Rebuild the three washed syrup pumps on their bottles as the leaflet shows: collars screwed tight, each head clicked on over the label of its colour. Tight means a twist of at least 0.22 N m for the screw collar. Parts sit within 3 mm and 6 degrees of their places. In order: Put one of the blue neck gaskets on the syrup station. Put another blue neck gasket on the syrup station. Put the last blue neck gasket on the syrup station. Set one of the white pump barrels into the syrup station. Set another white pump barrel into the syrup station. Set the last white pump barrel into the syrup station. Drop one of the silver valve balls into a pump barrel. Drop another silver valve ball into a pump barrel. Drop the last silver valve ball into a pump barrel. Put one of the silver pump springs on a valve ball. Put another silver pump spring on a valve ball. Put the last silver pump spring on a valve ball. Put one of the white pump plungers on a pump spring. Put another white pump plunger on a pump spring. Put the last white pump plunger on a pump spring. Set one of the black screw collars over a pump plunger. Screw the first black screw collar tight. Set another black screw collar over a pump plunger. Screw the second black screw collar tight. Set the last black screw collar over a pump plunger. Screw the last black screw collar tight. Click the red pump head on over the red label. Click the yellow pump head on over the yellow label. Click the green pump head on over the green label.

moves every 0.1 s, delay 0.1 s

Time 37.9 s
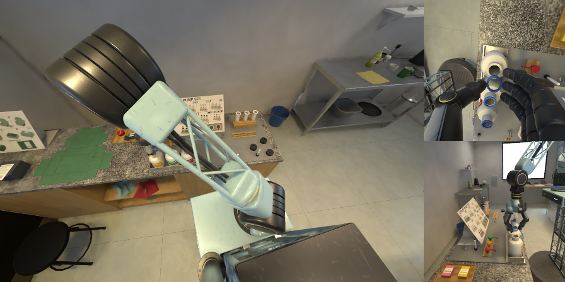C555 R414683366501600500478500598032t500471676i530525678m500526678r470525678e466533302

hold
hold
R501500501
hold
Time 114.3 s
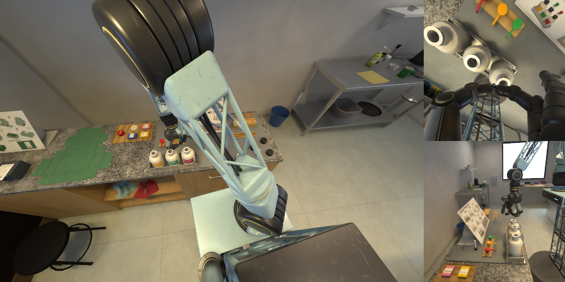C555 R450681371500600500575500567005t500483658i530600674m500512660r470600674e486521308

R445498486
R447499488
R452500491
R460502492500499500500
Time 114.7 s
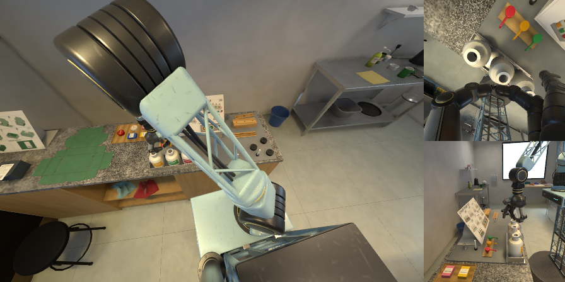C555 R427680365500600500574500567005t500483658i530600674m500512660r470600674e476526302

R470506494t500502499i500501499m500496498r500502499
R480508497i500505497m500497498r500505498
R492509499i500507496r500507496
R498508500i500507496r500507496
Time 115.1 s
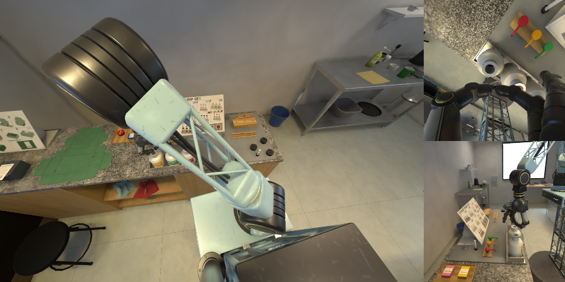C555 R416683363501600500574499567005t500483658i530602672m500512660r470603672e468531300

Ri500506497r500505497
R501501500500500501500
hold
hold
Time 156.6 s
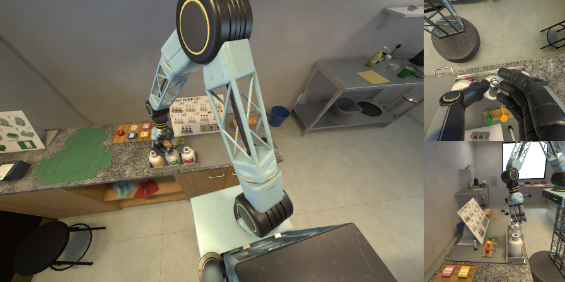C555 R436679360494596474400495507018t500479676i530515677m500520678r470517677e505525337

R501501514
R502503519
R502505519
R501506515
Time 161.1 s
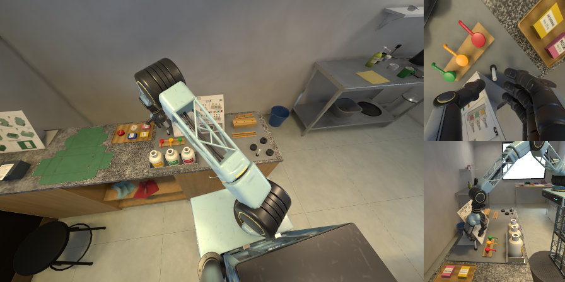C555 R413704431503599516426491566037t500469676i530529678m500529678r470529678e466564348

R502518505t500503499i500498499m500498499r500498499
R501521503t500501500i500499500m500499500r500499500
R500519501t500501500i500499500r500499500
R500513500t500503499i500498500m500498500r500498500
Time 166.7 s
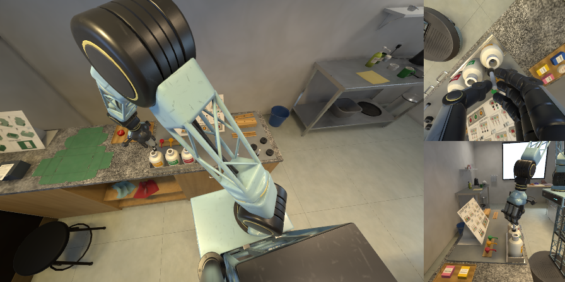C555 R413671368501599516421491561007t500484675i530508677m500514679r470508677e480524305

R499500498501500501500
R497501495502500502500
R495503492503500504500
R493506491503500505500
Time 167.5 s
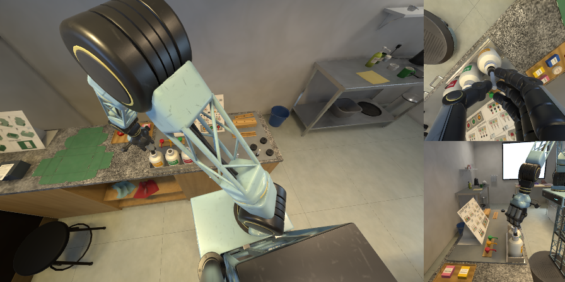C555 R411675365496598520422484560007t500484675i530508677m500514678r470508677e478524303

R500511500
R500511500
R500509500
R500506500
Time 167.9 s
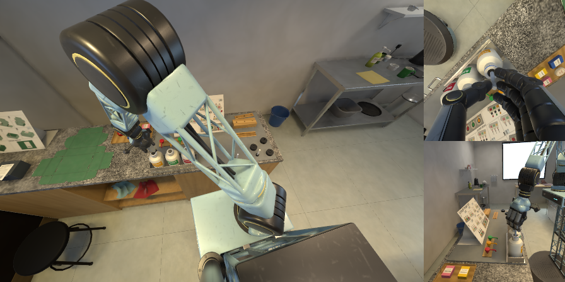C555 R410680365496598520422485560007t500484675i530508677m500514678r470508677e476526304

hold
hold
hold
R501501500t500502500m500497499
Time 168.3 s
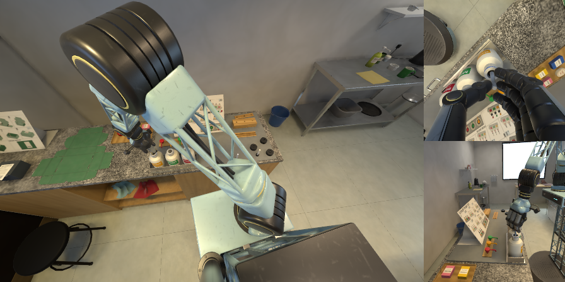C555 R410681365496598520422484560007t500484675i530508677m500514678r470508677e475527304

Rt500501500m500499500
Rt500499500i500501500m500501500r500501500
R500499500
R500495500t500499499i500502500m500501499r500502500
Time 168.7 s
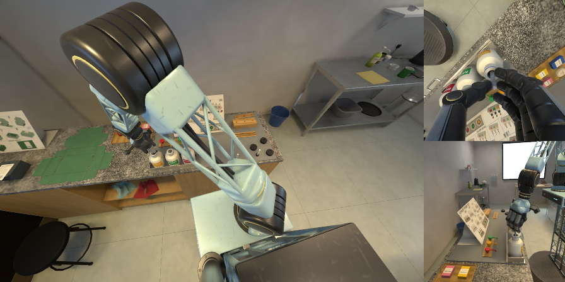C555 R411681365496598520422484560009t500483676i530508677m500515679r470508677e475527304

R501489500t500498500i500502500m500501500r500502500
R506481499t500494500i500506500m500505500r500506500
R514476499t500491501i500513501m500508500r500513501e518485490
R532481499i500513501m500508500r500513501
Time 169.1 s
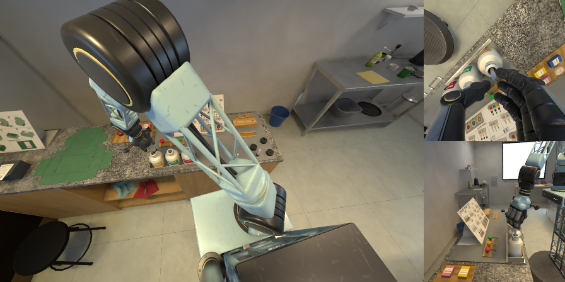C555 R412676364496598520422484560015t500480675i530512677m500518679r470512677e478525303

R547490500
R558498502499501499500t500498500
R561502503i500502500
R561504502499501498500r500501500
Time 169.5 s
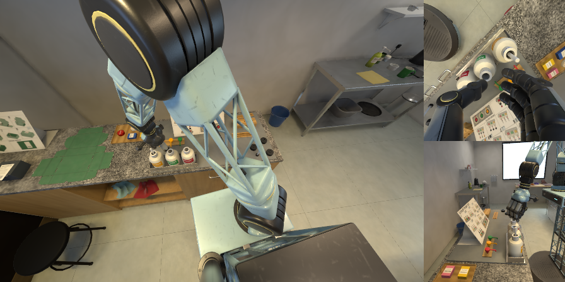C555 R432672365496598520422485561027t500474676i530523678m500524679r470523678e489517301

R560505502
R560506502
R560507503499500499500
R560508504
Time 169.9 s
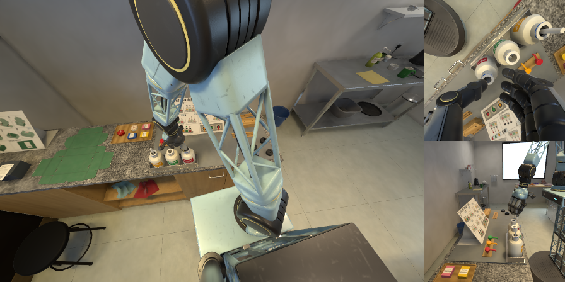C555 R458675366497598519422486561027t500474676i530524678m500524679r470524678e501512302

R560509504499501498500
R560509503
R559510503
R559511504
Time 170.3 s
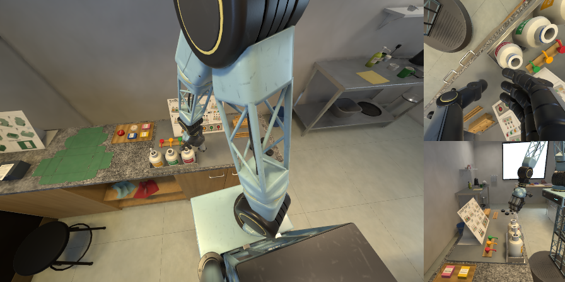C555 R483678368499598518422487562028t500474676i530524678m500524679r470524678e511510306

R559511504499501499500e513500511
R557511504e509501511
R554512504e510503515
R544511505499500498500
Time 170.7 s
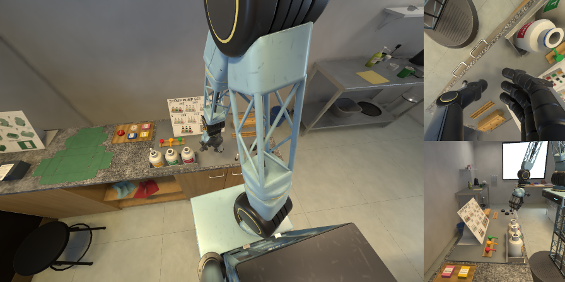C555 R507683369499598517423488562028t500474676i530524678m500524679r470524678e519509311

R524506503
hold
R499500500
hold
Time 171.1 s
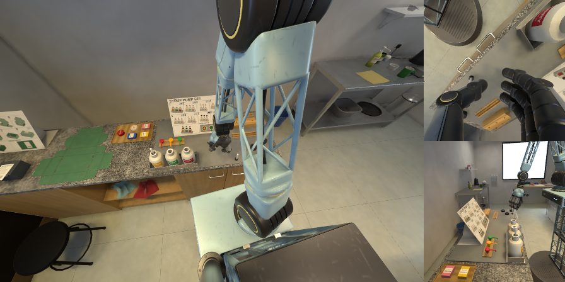C555 R516685370500599516423490562028t500474676i530524678m500524679r470524678e522510315

hold
hold
hold
hold
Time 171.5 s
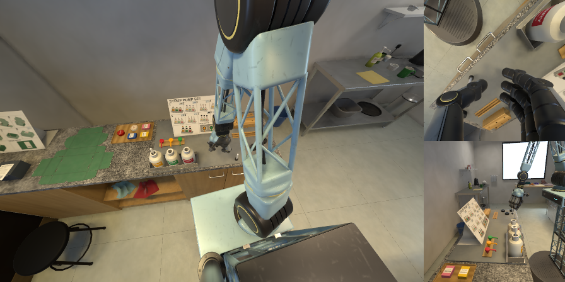C555 R516685371501599516423490562028t500474676i530524678m500524679r470524678e521510315

R499500500
hold
hold
hold
R502498500500503500500
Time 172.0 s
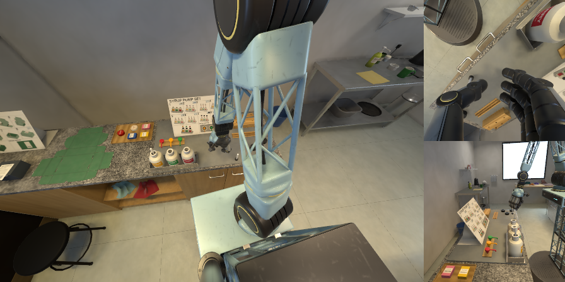C555 R516685370501599517423490562028t500474676i530524678m500524679r470524678e521510315

R505497499500506500500
R511498500500512500500
R519501501500518499500
R528506503499524499500
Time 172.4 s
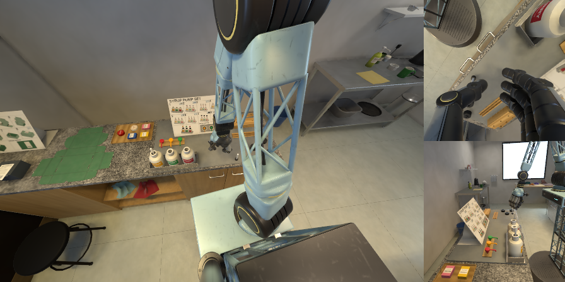C555 R518685371502599516429490570028t500474676i530524678m500524679r470524678e520510314

R536510504499529499500
R542515506500532499500
R543519506500532499500
R538522505500529499500
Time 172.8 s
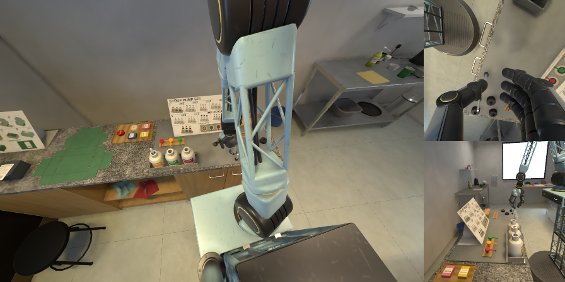C555 R532689372509599513462491592028t500474676i530524678m500524679r470524678e518513320

R531524504501525500500
R520524503501517500500
R510522502500509499500
R503517501500503499500
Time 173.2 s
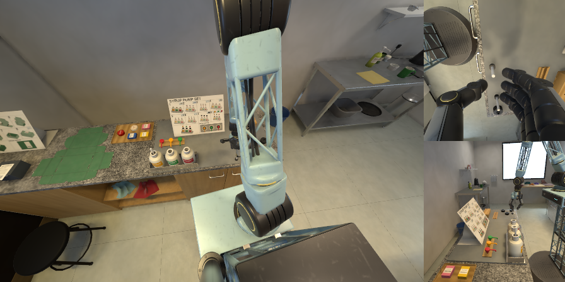C555 R546698374513599509497491600028t500474676i530524678m500524679r470524678e520520336

R500511500
R501505500
hold
hold
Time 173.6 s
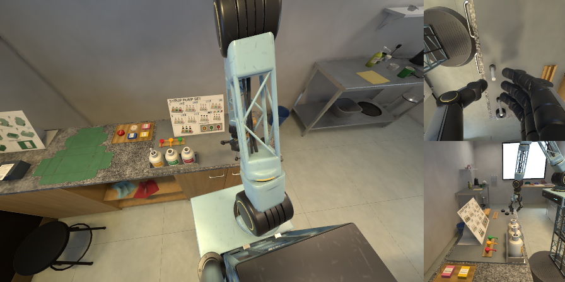C555 R547704374514599509500491600028t500474676i530524678m500524679r470524678e520524342

hold
hold
R502505500
R504511500
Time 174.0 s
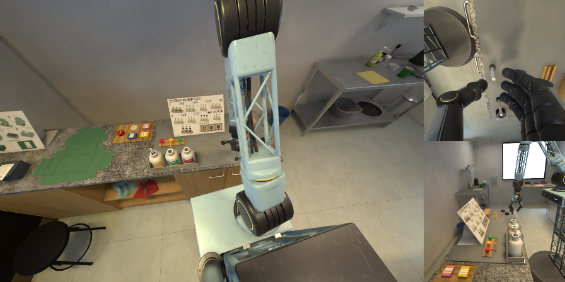C555 R547704374514599509500491600028t500474676i530524678m500524679r470524678e521524342

R505519501
R504522501
R501519501
R500513501
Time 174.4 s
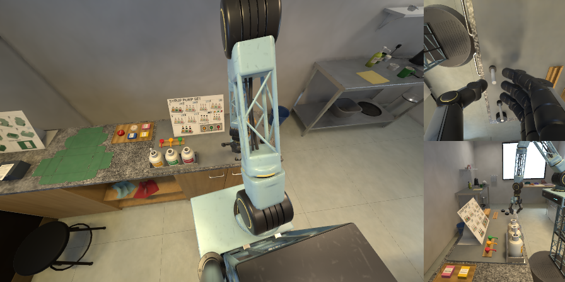C555 R548711374514599509500491600028t500474676i530524678m500524679r470524678e524529351

R500506500
hold
hold
hold
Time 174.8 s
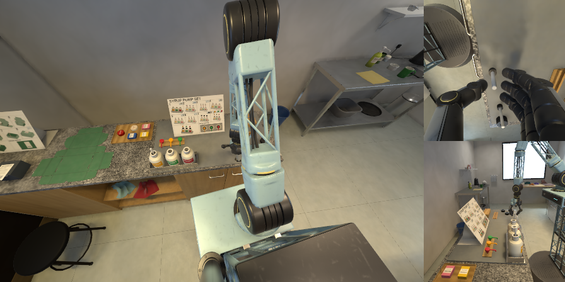C555 R548714375514599509500491600028t500474676i530524678m500524679r470524678e526532354

Rt500502500i500498500m500497499r500498500
Rt500505500i500495500m500494499r500495500
hold
Rt500505500i500495500m500495500r500495500
Rt500505500i500495500m500496500r500495500
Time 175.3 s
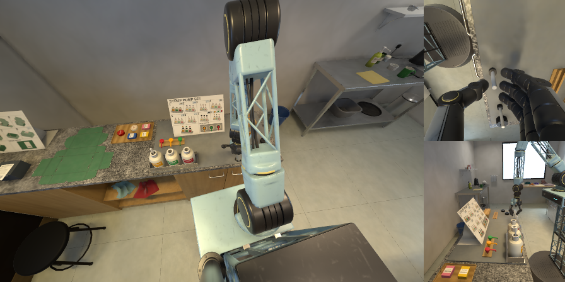C555 R548714375514599509500491600020t500477676i530520678m500520678r470520678e526532354

Rt500505500i500495500m500496500r500495500
Rt500505500i500495500m500495500r500495500
Rt500505500i500495500m500496500r500495500
Rt500505500i500495500m500495500r500495500
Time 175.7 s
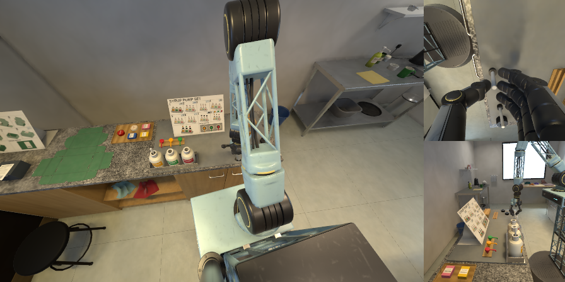C555 R548714375514599509500491600010t500482676i530515678m500515678r470515678e526532354

Rt500499500i500495500m500501500r500495500
Rt500499500i500495500r500495500
Rt500503499i500499500m500497499r500499500
Rt500507498i500499499m500495499r500499499
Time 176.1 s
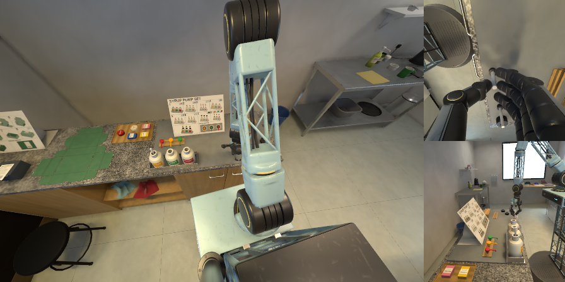C555 R548714375514599509500491600010t500483676i530509678m500516679r470509678e526532354

Rt500508498
Rt500507498i500499499m500494499r500499499
R500495500m500493498
R499488499
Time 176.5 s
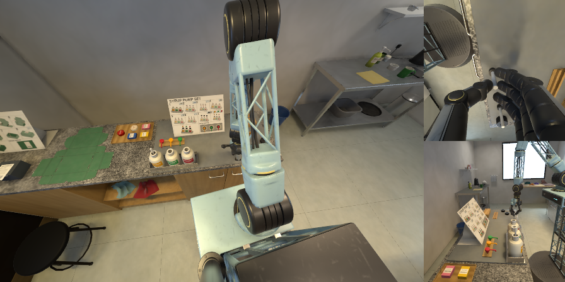C555 R548714375514599509500491600007t500486676i530508677m500516679r470508677e526532354

R494479499i500499500m500492497r500499500
R488473498500501500500
R482473498
R478476497
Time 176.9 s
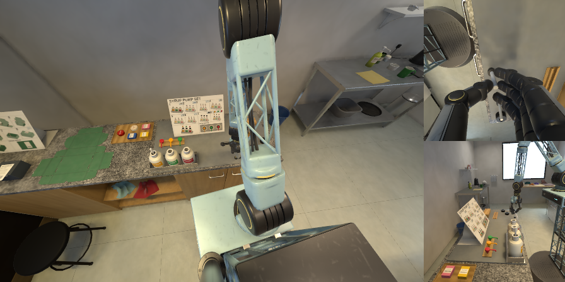C555 R546706374514599509500491600007t500486676i530507677m500516679r470508677e521526345

R476479498e476487468
R474479499e480488468
R471479499500501500500e482489467
R467479499e486489467
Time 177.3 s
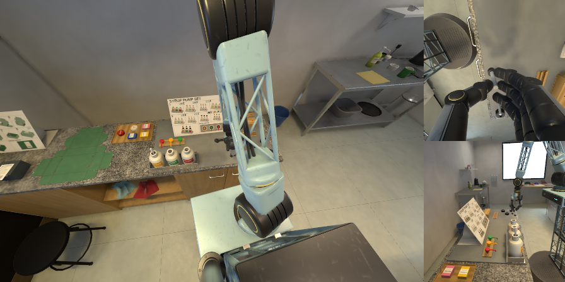C555 R536697373513599509500491600007t500486676i530507677m500516679r470507677e512520331

R462477499e491488467
R455474499e498487467
R450474499500501500500e503488470
R448475499e500491473
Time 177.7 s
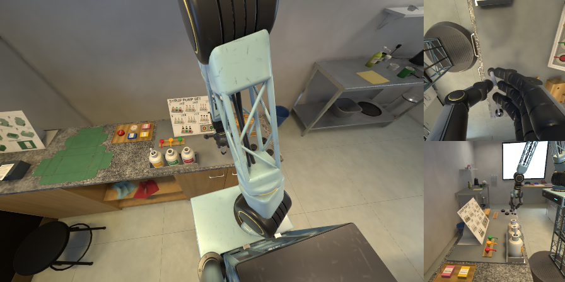C555 R520687373513599509501491600007t500486676i530507677m500516679r470507677e508514316

R446476500500501500500e495494476
R445477499499501500500
R445479499499501500500
R446480500
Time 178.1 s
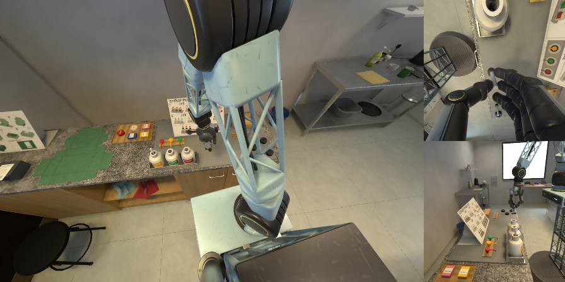C555 R497676372514599509503491600006t500486676i530507677m500516679r470507677e507511306

R448483500500501500500
R451486499
R459492499500501501500
R469500500
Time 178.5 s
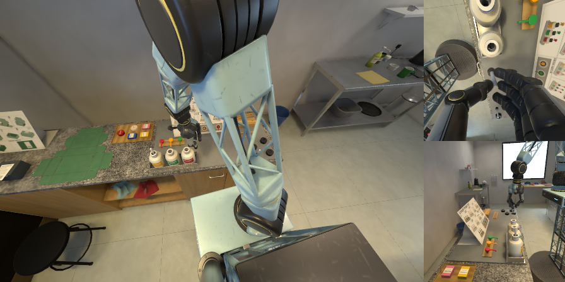C555 R475669372515599508504491600006t500486676i530507677m500516679r470507677e501512301

R482506501m500491497
R493509501
R498507501
R501504500
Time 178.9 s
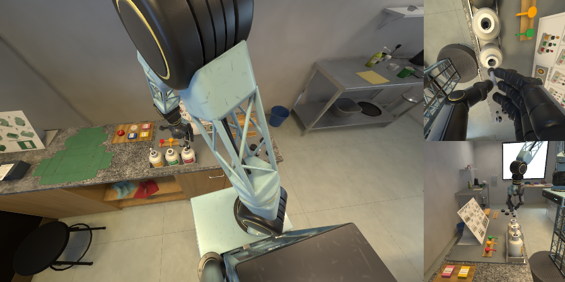C555 R466670372514599508505491599006t500486676i530507677m500516679r470507677e497514302

hold
hold
hold
hold
R498500500501500500500
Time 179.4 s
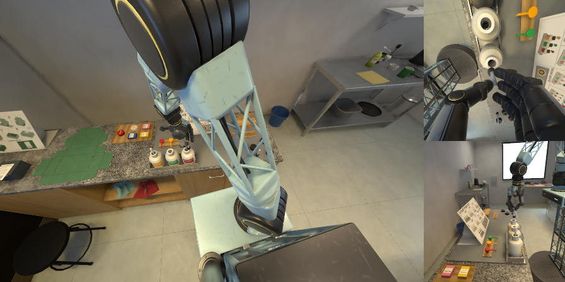C555 R466671372514599508505491599006t500486676i530507677m500515679r470507677e496515303

R495500499503500500500
R491503498505500500500
R490506498506500500500
R493509499
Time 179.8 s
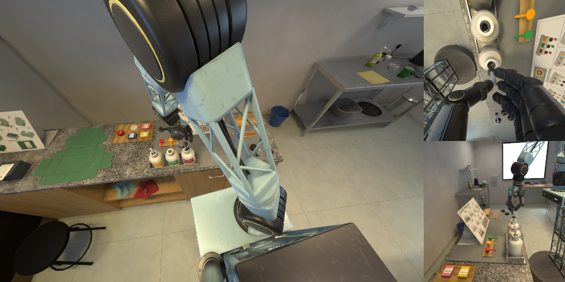C555 R464672372513598512505487599006t500486676i530507677m500515679r470507677e494515301

R497510499
R500511500
R501511500
R501511500
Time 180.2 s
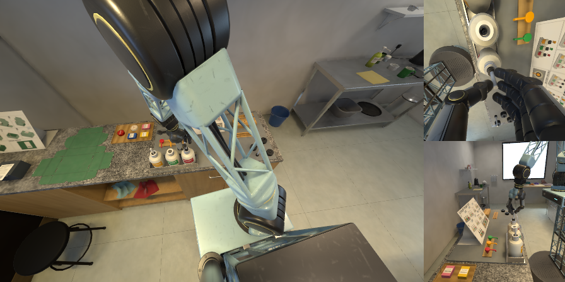C555 R462676371514598515505484599006t500486676i530507677m500515679r470507677e490517301

R500510500t500504499
R500508500
R500506500
hold
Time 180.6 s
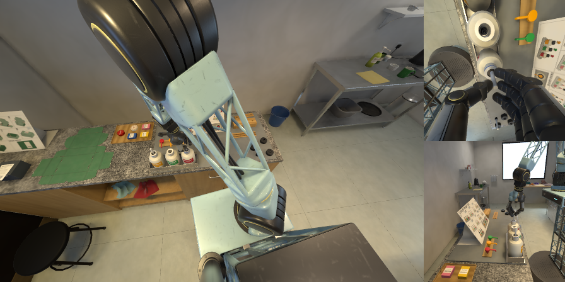C555 R462680371514598515505484599007t500485676i530507677m500515679r470507677e487519302

R501501500
hold
hold
R500500500t500504499m500493498
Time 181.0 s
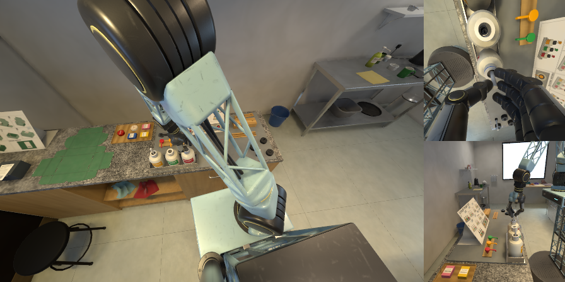C555 R462681371513598515505484599007t500485676i530507677m500515679r470507677e487519303

R500501500t500501499m500498499
Rt500499500m500501500
R500500500i500501500r500501500
R500495500t500499500i500502500m500501500r500502500
R501489500t500499500
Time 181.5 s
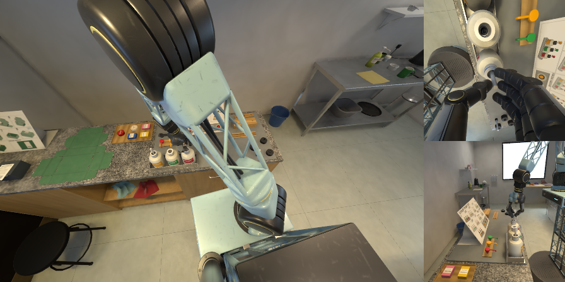C555 R462681371513598515505484599009t500484677i530507677m500517680r470507677e487519303

R507483500t500496500i500504500m500503499r500504500
R516481500t500494499i500509500m500505499r500509500
R533487502t500491499i500512500m500508499r500512500
R548497504499500500500i500512501r500512501
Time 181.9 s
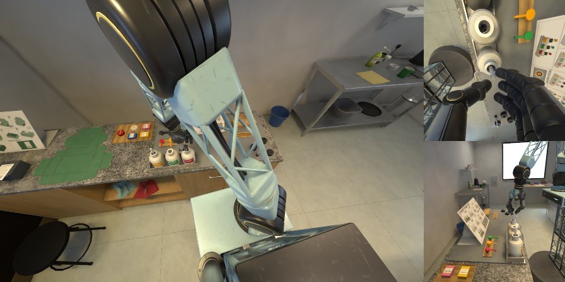C555 R465675371513598515505484599014t500481676i530511677m500519679r470511677e492516300

R557504505m500503500
R559505505498500500500i500505501r500505501
R560505504
R560506505499501499500
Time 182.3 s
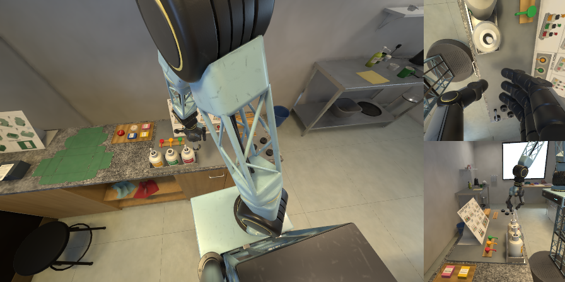C555 R487675373513598514504486599027t500474676i530523678m500524678r470523678e503512303

R560508505
R559508505499500499500
R557508505e516500515
R554508505e512502515
